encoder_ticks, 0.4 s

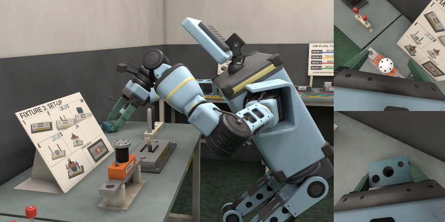R joints 117 44 -92 63 -78 43 -21, 751 -324 24, 57 35 -75, 54 -84 1, 90. L joints 112 61 -44 105 -120 104 48, 578 424 254, 59 20 -78, 33 -94 1, 110. Torso joints 332. Base. Camera 411 1386 490, 1 -98 -22, -100 -1 -1
3374,2553,1001,2760,1164,2534,1808,90,3320,2739,1543,3247,688,3229,2597,110,332,0,0,2048

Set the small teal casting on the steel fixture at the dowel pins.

3399,2564,995,2793,1146,2546,1844,78,3319,2743,1545,3251,691,3229,2598,110,332,0,0,2048
